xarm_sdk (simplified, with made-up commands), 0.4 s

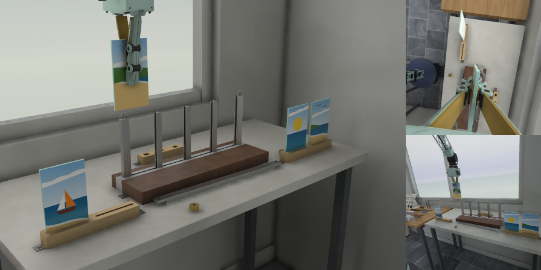R 838 235 337, -2 1 -100, 100 -1 -2, 5. Base. Camera -198 885 567, 72 -62 -31, -65 -76 1
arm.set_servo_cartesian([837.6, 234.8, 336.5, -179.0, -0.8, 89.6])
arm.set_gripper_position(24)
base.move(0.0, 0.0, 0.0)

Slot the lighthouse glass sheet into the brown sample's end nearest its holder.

arm.set_servo_cartesian([884.1, 176.4, 317.8, -179.8, -0.3, 90.1])
arm.set_gripper_position(0)
base.move(0.0, -0.1, 0.0)
